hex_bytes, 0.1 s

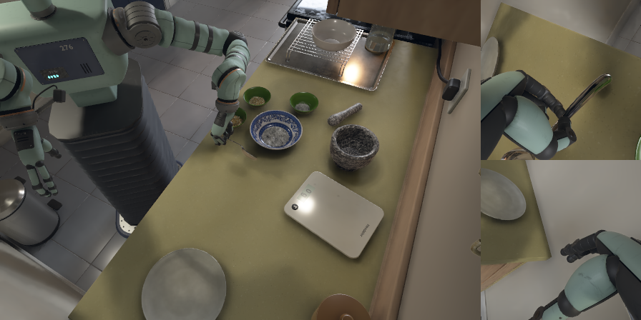R -434 536 367, 0 100 0, 22 0 -98, 81, tips 13 -10 103, 18 89 104, 3 90 105. L -76 719 593, 26 96 8, 56 -22 80, 0, tips 15 -33 91, 16 -42 91, 6 -38 53. Camera 771, -4 81 58, 100 5 0

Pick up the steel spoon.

800800800800800800000800800800800800800800800800800800800800800800FE6800800800800800800800800800
